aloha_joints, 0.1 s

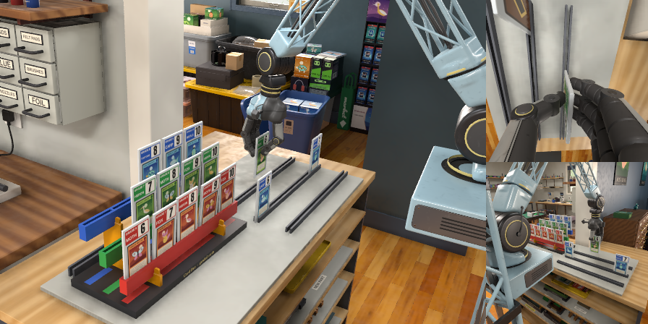R joints -2 31 -15 114 16 32 -21, 665 -104 152, 8 0 -100, 100 -5 8, 0, tips 0 -12 175, 30 11 178, 0 11 178, -30 10 178. Torso joints 584. Base. Camera 92 1245 743, 39 -83 -40, -89 -45 5
[-0.028, 0.548, -0.254, 1.995, 0.285, 0.550, -0.373, 0.00, 0.000, -0.012, 0.175, 0.030, 0.011, 0.178, 0.000, 0.011, 0.178, -0.030, 0.010, 0.178, 0.584, 0.000, 0.000, 0.000]

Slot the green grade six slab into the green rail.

[-0.096, 0.458, -0.295, 1.973, 0.232, 0.663, -0.293, 0.00, 0.000, 0.016, 0.159, 0.030, -0.006, 0.171, 0.000, -0.005, 0.171, -0.030, -0.005, 0.171, 0.583, 0.000, 0.000, 0.000]
